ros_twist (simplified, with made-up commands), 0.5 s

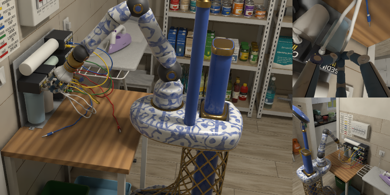R 599 96 224, 61 0 -79, -1 100 0, 0, tips 0 -8 144, 6 3 144, -4 1 142. Base. Camera -91 1597 1075, 14 -87 -48, -98 -18 4

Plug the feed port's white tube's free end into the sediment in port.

twist: {linear: {x: 0.017, y: 0.000, z: 0.001}, angular: {x: 0.00, y: 0.00, z: 0.00}}
gripper: {position: 0.021}
thumb: {thumb_x: 0.000, thumb_y: 0.000, thumb_z: 0.000}
index: {index_x: 0.000, index_y: 0.000, index_z: 0.000}
middle: {middle_x: 0.000, middle_y: 0.000, middle_z: 0.000}
cmd_vel: {linear: {x: 0.000, y: 0.000}, angular: {z: 0.000}}
